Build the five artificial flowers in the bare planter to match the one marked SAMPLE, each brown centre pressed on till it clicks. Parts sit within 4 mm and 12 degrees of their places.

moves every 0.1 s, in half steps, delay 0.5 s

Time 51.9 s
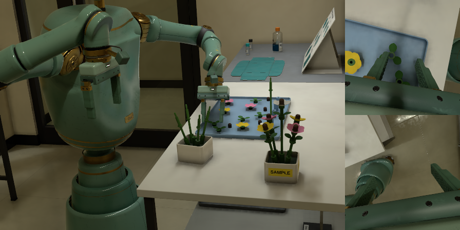C519 R447595543500600500457500410110e379566545 L524655666487589456404501530055e525593761

hold
L498508500
L498518500498500500500
L498524500
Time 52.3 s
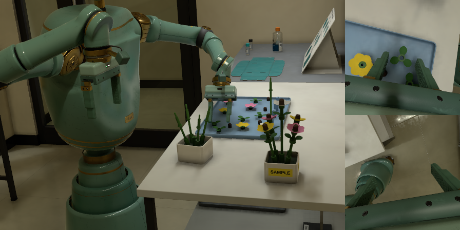C519 R447595543500600500457500410110e379566545 L529655665484585450405500530055e524594762

L500524500
L500518500
L500508500
hold
hold
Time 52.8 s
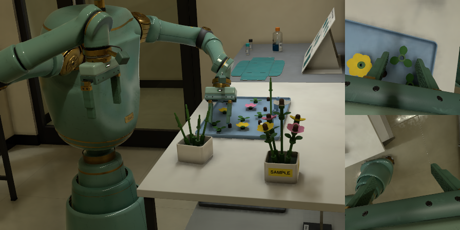C519 R447595543500600500457500410110e379566545 L528657664484585450405500530055e524595761

L500500500500500500460
L500500500500500500460
L498498500500500500460
L498498500500500500490
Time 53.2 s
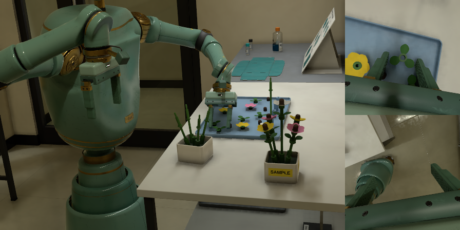C519 R447595543500600500457500410110e379566545 L529661664484585449405500530055e524597761

L500500500500500500490
L500500500500500500490
hold
hold
